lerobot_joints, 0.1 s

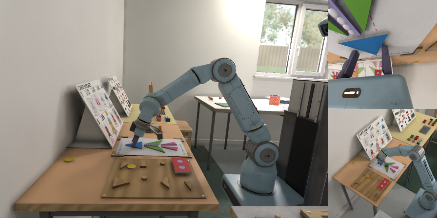R joints 3 28 4 98 -16 39 -7, 633 -9 14, 35 -3 -94, -2 100 -4, 57. Torso joints 253. Base. Camera 571 870 349, -7 -98 -19, -100 6 6
{"j1.pos": 3.3, "j2.pos": 27.5, "j3.pos": 4.0, "j4.pos": 98.5, "j5.pos": -16.3, "j6.pos": 39.2, "j7.pos": -7.0, "grip.pos": 79, "t1.pos": 253.2, "forward.pos": 0.0, "left.pos": 0.0, "turn_left.pos": 0.0}

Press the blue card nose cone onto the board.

{"j1.pos": 3.2, "j2.pos": 27.0, "j3.pos": 4.1, "j4.pos": 98.2, "j5.pos": -16.5, "j6.pos": 40.2, "j7.pos": -7.3, "grip.pos": 90, "t1.pos": 253.2, "forward.pos": 0.1, "left.pos": 0.0, "turn_left.pos": 0.0}
